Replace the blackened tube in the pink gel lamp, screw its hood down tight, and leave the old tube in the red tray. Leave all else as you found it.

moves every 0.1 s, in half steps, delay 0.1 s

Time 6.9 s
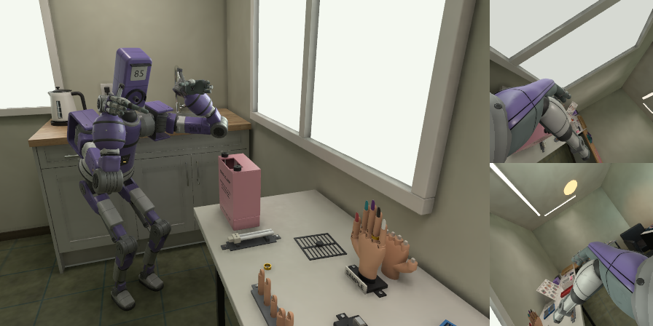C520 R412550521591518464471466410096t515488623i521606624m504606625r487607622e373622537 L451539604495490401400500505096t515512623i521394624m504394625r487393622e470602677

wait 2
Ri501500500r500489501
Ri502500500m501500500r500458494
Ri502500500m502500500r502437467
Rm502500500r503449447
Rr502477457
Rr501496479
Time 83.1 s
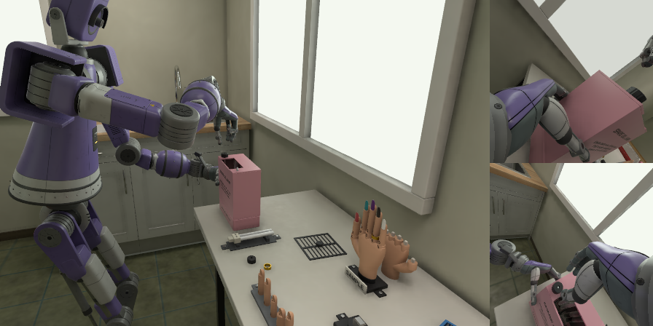C520 R485583542500600500562500579038t515520624i524573625m506573625r490540566e462549449 L492626545532508406405501468096t514514622i521394624m504401626r487401622e387600561

R500514500500558500500
R499514502500564500500
R499516502500566500500 Lt500475505
R500516500498568499500
R500516500498566499500
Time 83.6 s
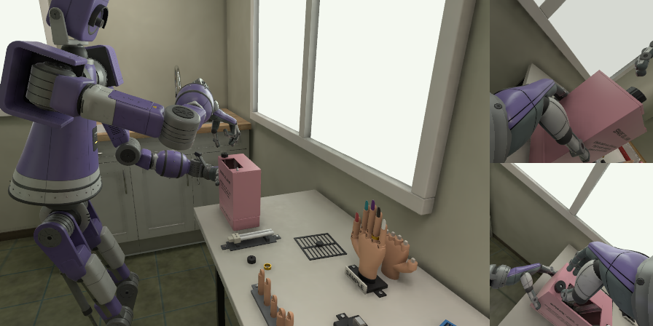C520 R485586542499600500592501539038t515520624i524573625m506573625r490540566e461552457 L492626545532508406405501468096t514514622i521394624m504401626r487401622e387600561

R500516500498562499500
R500516500500552500500
R500520500500534500500e489506529
R500526500498516499500e494506513
R501528498e496508502
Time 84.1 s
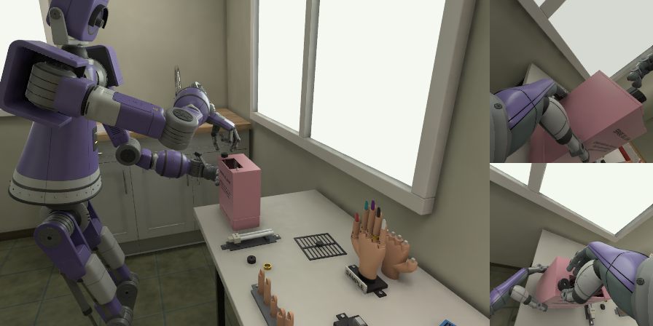C520 R485591542499600500600501491038t515520624i524573625m506573625r490540566e457555469 L492626545532508406405500468096t514514622i521394624m504401626r487401622e387600561

R498528499
R500516500
hold
hold
hold
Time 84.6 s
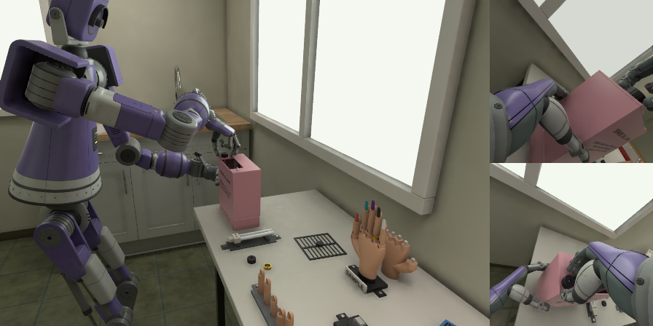C520 R485596542500600500599500489038t515520624i524573625m506573625r490540566e456557469 L492626545532508406405500468096t514514622i521394624m504401626r487401622e387600561

hold
hold
hold
R502498501
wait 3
Rt500504500i500495500m501495500
hold
R500500500500498500500t500504500i500495500m500495500
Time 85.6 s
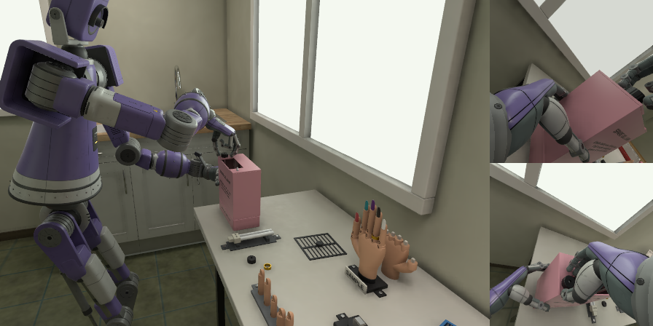C520 R485595542500600500599500489034t515522624i524571625m506571625r490540566e456557469 L492626545532508406405500468096t514514622i521394624m504401626r487401622e387600561

Rt500504500i500495500m500495500
R500500500500496500500t500504500i500495500m500495500
R500500500500494500500t500499500i500495500m500495500
Ri500495500m500495500
R501500498500496500500i500495500m500495500
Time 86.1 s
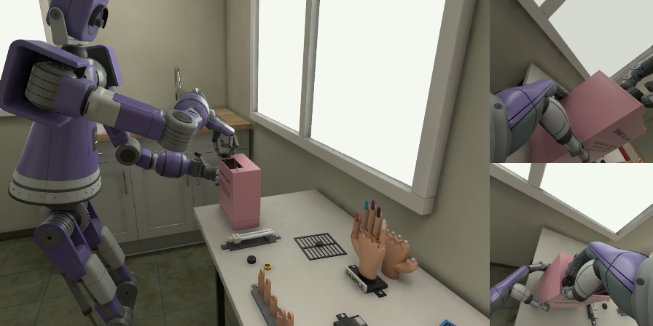C520 R485595542500600500600500493024t515525624i524563625m506563625r490540566e457557469 L492626545532508406405500468096t514514622i521394624m504401626r487401622e387600561

R500500500502494501500i500495500m500495500
R500500500502484501500m500500499
R500502500500450500500t501512498i499495498m499495497r500500499
R500502500500412500500t502523494i498491496m499490495r500500497e517486424
R498500499500394500500t502527491i497488494m499488494
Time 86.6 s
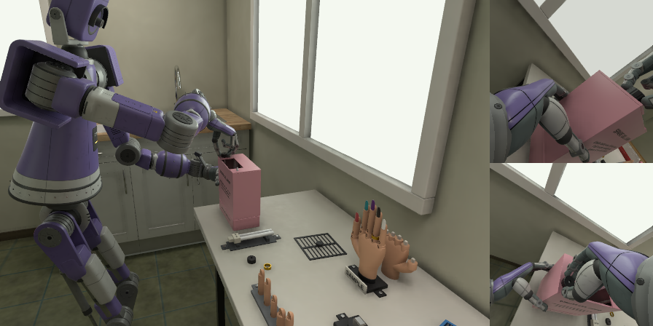C520 R485595542500600500599500517019t516525624i524559625m506559625r490540565e458556464 L492626545532508406405500468096t514515622i521394624m504401626r487401622e387600561

R500500497502388501500t501528490i497486494m500488494r500500497
R501500498502392501500r500500497
R501500498502396501500m500487494e513470458
R501500498502398501500r500500497
R501500498500402500500 Lt502474505
